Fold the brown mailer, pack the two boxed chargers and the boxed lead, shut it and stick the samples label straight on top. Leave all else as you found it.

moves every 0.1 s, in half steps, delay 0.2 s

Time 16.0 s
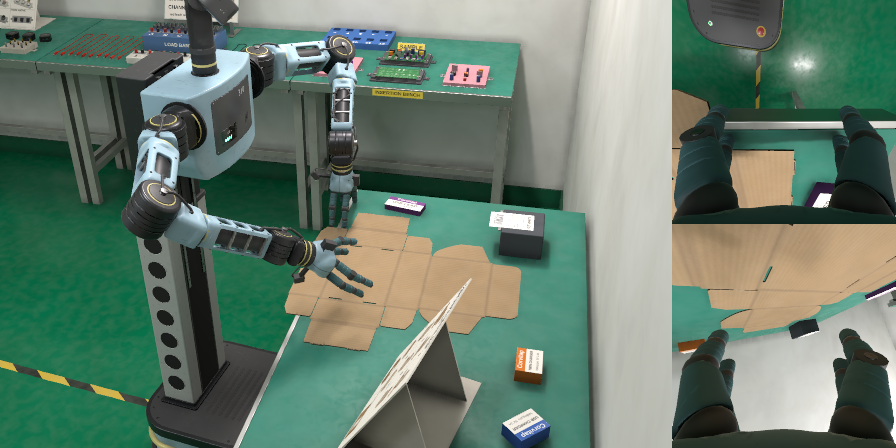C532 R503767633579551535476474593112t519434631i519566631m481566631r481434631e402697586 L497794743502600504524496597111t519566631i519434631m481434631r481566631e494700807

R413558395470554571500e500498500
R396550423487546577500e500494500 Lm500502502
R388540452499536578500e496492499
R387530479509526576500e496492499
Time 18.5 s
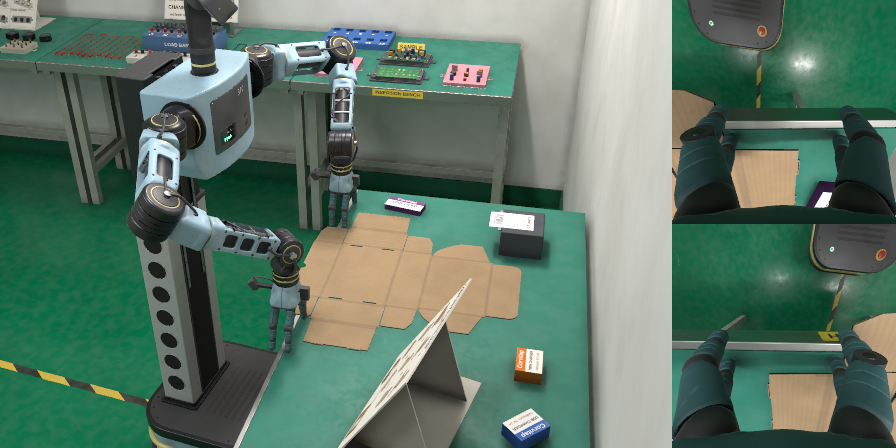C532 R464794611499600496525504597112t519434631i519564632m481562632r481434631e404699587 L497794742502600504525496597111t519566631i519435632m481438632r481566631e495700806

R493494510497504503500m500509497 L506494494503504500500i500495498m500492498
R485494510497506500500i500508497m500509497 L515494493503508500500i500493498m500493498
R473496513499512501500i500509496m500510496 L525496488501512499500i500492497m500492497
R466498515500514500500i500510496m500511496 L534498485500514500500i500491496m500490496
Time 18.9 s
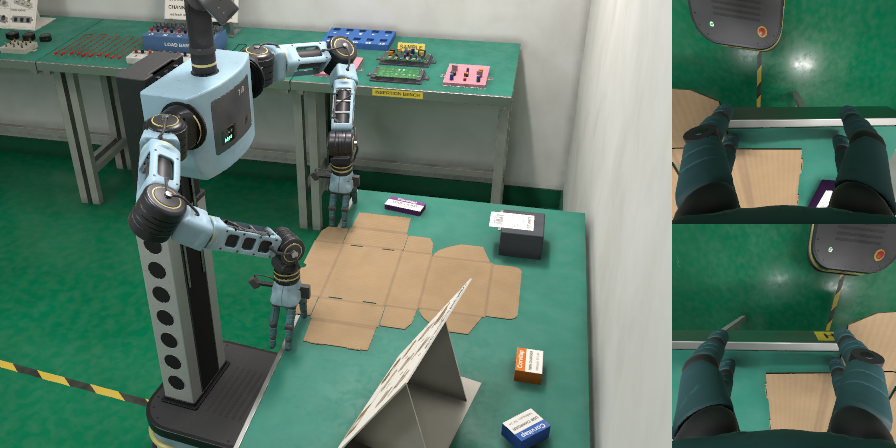C532 R464793612498600496525504597110t519434631i519561633m481561633r481434631e404700587 L497793741501600504525495597111t519566631i519439633m481439632r481566631e495700805

R468498516500514500500i500511496m500512495 L534498485500514500500i500490496m500489496
R473498513500512500500i500511496m500512495 L528496486500514500500i500489495m500488495
R483492514i500511496m500512495 L517492486i500488495m500487495
R492484514i500512495m500512494 L506484486i500487495m500486494
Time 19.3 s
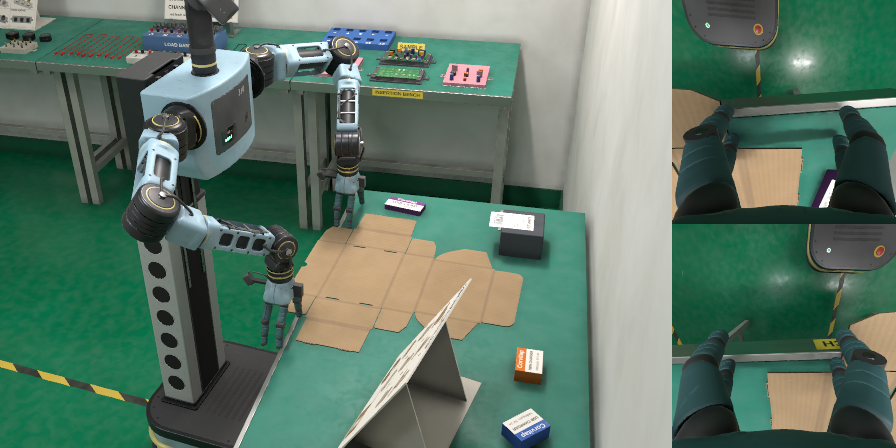C532 R459793613498600495533505594112t519434631i519562632m481562633r481434631e401699587 L502793740502600505532494595110t519566631i519439633m481439633r481566631e497700803

R500476517m500513494 L498476484i500486494
R504470521i500513494 L493470482i500485494m500484493
R509462525i500515493m500516493 L490462476i500483493m500483492
R510458530i500517492m500518492 L487458470i500481492m500481491
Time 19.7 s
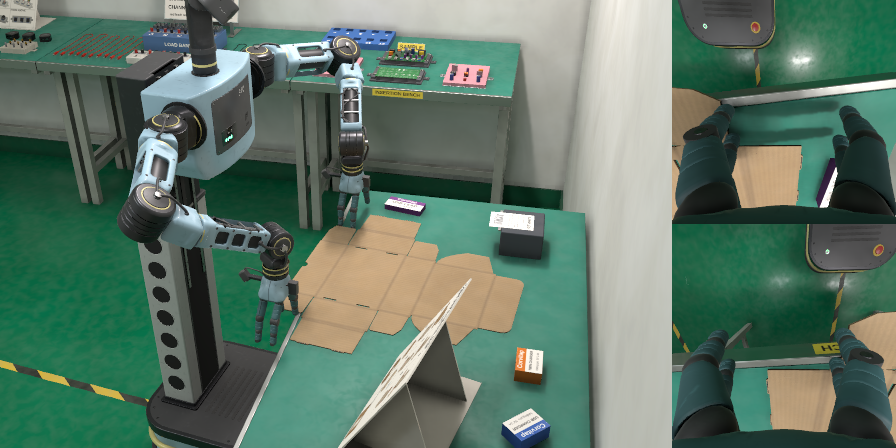C532 R457791614497600495536506593111t519434631i519561633m481561633r481434631e399699586 L505791739502600506536494593110t519566631i519440633m481440633r481566631e498699802

R512454537i500519491m500520491 L485454463i500479491m500478490e513480484
R515454542i500522491m500523490 L483452458i500476489m500475489
R519456552503500500500i500524490m500525489 L480454449i500473488m500472488
R522462558i500526489m500528488 L477462441i500471487m500471487
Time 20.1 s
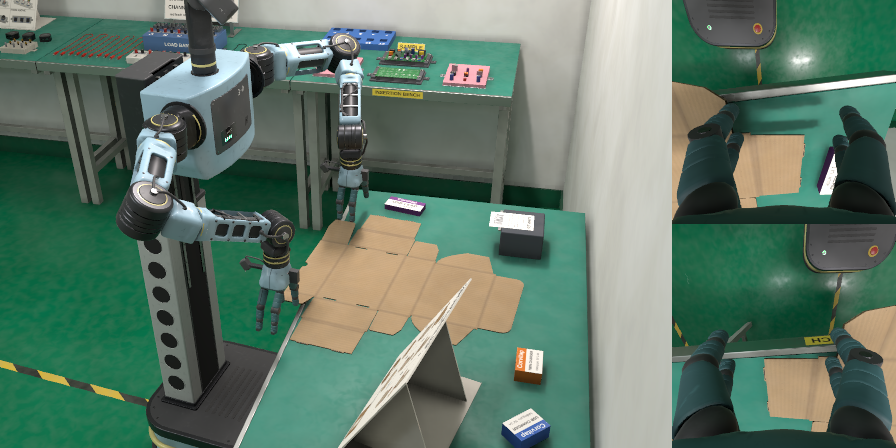C532 R458784617498600494536506593107t519434631i519557634m481557634r481434631e399698586 L504784736502600506536493593105t519566631i519444635m481444634r481566631e498697801

R525476566i500527487m500528487e559496505 L475476434i500470486m500470486
R526492568i500523488m500525487e575498509 L475494431i500474486m500474486
R528502563i500498501m500509494 L478502434i500490493m500490493
R523506562i500487506m500497501 L474504438i500499499m500506504
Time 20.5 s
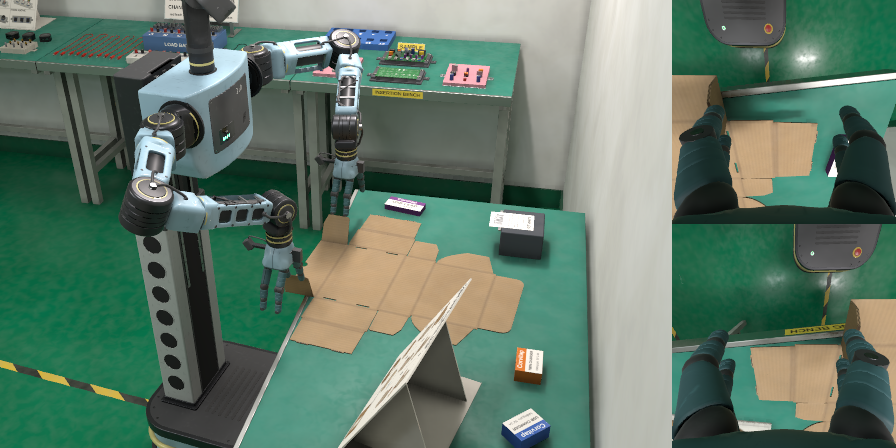C532 R461776625499600497536503593112t519434631i519576627m481577627r481434631e402696586 L500776728502600503536497593111t519566631i519423626m481423626r481566631e501694797

R516518561i500485508m500487507 L471516444i500505503m500516510
R515530559i500489505m500484508 L471530447i500510506m500519511
R516542552m500484508 L477544452i500516509m500518509
R516554544m500484508 L483556458i500517508m500517507e509530442
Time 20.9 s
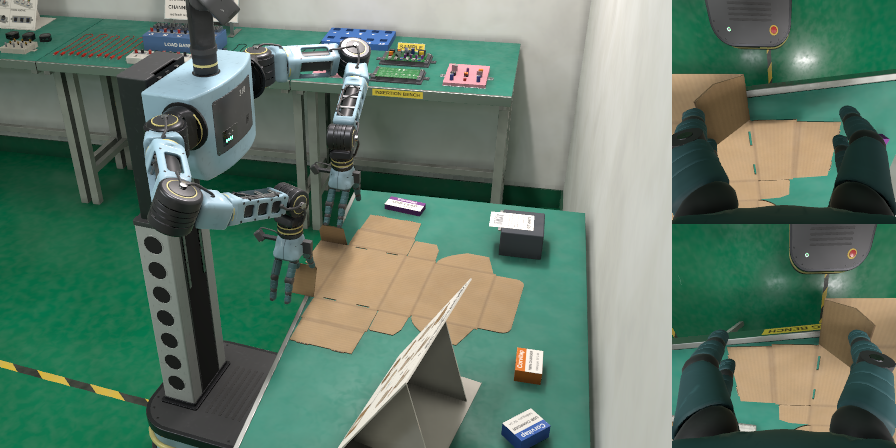C532 R465778635497600496536505593112t519434631i519572629m481580624r481434631e414697588 L497778717502600505536494593111t519566631i519416621m481419624r481566631e505696785

R510566532m500482508 L487568470i500515507m500519507e505532449
R506572523m500479509 L490572482i500514506m500520507
R502556513m500476510 L494558494i500515506m500521507
Li500507503
